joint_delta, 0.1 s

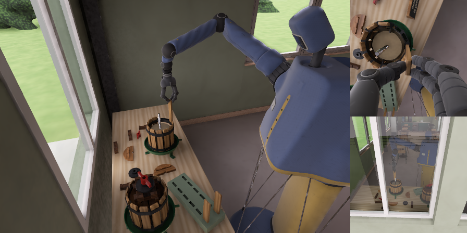R joints 126 44 -130 104 -73 21 -76, 754 -357 436, -3 -2 -100, -76 -65 4, 6, tips 0 -15 176, 15 14 178, -15 13 178. Torso joints 775. Base. Camera 471 882 1095, 17 -83 -54, -98 -18 -4

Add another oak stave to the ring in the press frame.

R493500496500508494500494t500527486i500479490m500479491 B500500500
